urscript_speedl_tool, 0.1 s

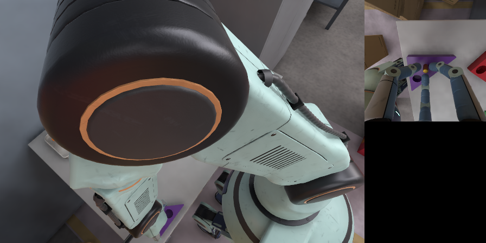R -93 690 46, 0 100 -1, -37 0 93, 21, tips 0 -18 146, 16 9 147, -16 9 147. Base. Camera 1514, -1 88 47, 100 1 0

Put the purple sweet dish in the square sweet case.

speedl(in_tool([-0.003, 0.000, 0.035, 0.00, 0.00, 0.00]), a=5)
rq_move(236)
set_thumb([0.000, 0.000, 0.000])
set_index([0.000, 0.000, 0.000])
set_middle([0.000, 0.000, 0.000])
set_base([0.000, 0.000, 0.00])
